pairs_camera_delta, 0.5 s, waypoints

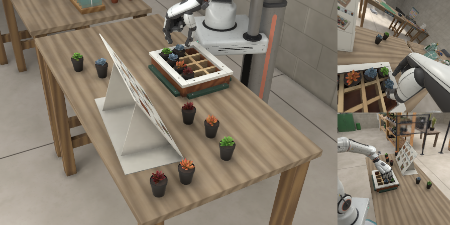R 41 -294 1733, -1 80 60, -96 -19 23, 32, tips 21 29 177, 21 103 178, 9 62 95, -14 59 84, -31 58 76. Base. Camera 914, 1 -80 -60

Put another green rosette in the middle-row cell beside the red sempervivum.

position x=-85 y=-30 z=-36 rotation rx=+0.2 ry=-2.9 rz=-1.8 grip=+10 thumb thumb_x=+0 thumb_y=-7 thumb_z=+0 index index_x=+0 index_y=+7 index_z=+0 middle middle_x=-1 middle_y=+0 middle_z=+10 ring ring_x=+0 ring_y=-2 ring_z=+9 little little_x=+1 little_y=-3 little_z=+5 | base forward=+0 left=+0 turn_left=+0.0
